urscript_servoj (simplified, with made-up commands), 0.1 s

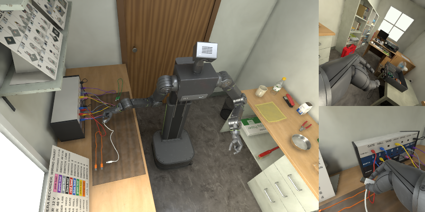R joints -23 0 76 128 4 -66 84, 125 -642 179, 58 -47 -66, -63 -78 1, 3, tips 12 28 105, 13 50 105, 6 38 53, -8 36 48, -18 35 43. L joints -1 47 -22 128 3 -43 125, 501 181 202, 56 -74 -37, -76 -64 11, 13, tips 13 -21 104, 13 -57 105, 5 -36 63, -8 -34 55, -18 -33 50. Torso joints 809. Base. Camera 945 -485 1282, -63 18 -76, 19 98 8
right: servoj([-0.3948, 0.0046, 1.3193, 2.2413, 0.0687, -1.1441, 1.4625])
right: rq_move(246)
right: set_thumb([0.012, 0.028, 0.105])
right: set_index([0.013, 0.050, 0.105])
right: set_middle([0.006, 0.038, 0.053])
right: set_ring([-0.008, 0.036, 0.048])
right: set_little([-0.018, 0.035, 0.043])
left: servoj([-0.0184, 0.8253, -0.3756, 2.2362, 0.0469, -0.7528, 2.1874])
left: rq_move(214)
left: set_thumb([0.013, -0.021, 0.104])
left: set_index([0.013, -0.057, 0.105])
left: set_middle([0.005, -0.036, 0.063])
left: set_ring([-0.008, -0.034, 0.055])
left: set_little([-0.018, -0.033, 0.050])
set_torso([0.809])
set_base([0.000, 0.000, 0.0000])

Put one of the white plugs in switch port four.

right: servoj([-0.3909, 0.0221, 1.3709, 2.2936, -0.0186, -1.3429, 1.4957])
right: rq_move(255)
right: set_thumb([0.014, 0.044, 0.100])
right: set_index([0.015, 0.035, 0.100])
right: set_ring([-0.008, 0.036, 0.047])
right: set_little([-0.017, 0.035, 0.043])
left: rq_move(213)
left: set_middle([0.005, -0.037, 0.062])
left: set_little([-0.018, -0.033, 0.049])
set_base([0.000, 0.000, 0.0002])
